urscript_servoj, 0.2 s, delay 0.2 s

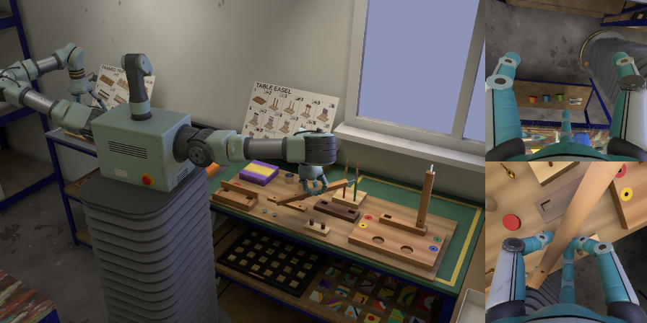R joints 0 100 -21 127 -135 77 -2, 346 -501 140, 22 -21 -95, -90 -41 -11, 16, tips 0 -30 146, 9 6 143, -2 6 145. L joints 37 113 -18 125 -102 118 -75, 243 459 350, 0 0 -100, 48 -88 0, 142, tips 0 82 147, 71 -41 147, -71 -41 147. Torso joints 375. Base. Camera -1096 -899 1131, 78 38 -50, 42 -91 -3
servoj([-0.0028, 1.7526, -0.3585, 2.2200, -2.3580, 1.3466, -0.0266]) # right
rq_move(226) # right
set_thumb([0.000, -0.030, 0.146]) # right
set_index([0.009, 0.006, 0.143]) # right
set_middle([-0.002, 0.006, 0.145]) # right
servoj([0.6483, 1.9740, -0.3110, 2.1875, -1.7847, 2.0604, -1.3171]) # left
rq_move(0) # left
set_thumb([0.000, 0.082, 0.147]) # left
set_index([0.071, -0.041, 0.147]) # left
set_middle([-0.071, -0.041, 0.147]) # left
set_torso([0.375])
set_base([0.000, 0.000, 0.0000])

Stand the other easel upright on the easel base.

servoj([0.3246, 2.0365, -0.8978, 2.0693, -2.1601, 0.5473, -0.3350]) # right
rq_move(252) # right
set_thumb([0.000, -0.013, 0.140]) # right
set_index([-0.004, -0.002, 0.135]) # right
set_middle([0.012, -0.007, 0.132]) # right
servoj([0.6504, 1.9728, -0.3136, 2.1888, -1.7856, 2.0597, -1.3156]) # left
set_torso([0.376])
set_base([0.000, 0.000, -0.0002])
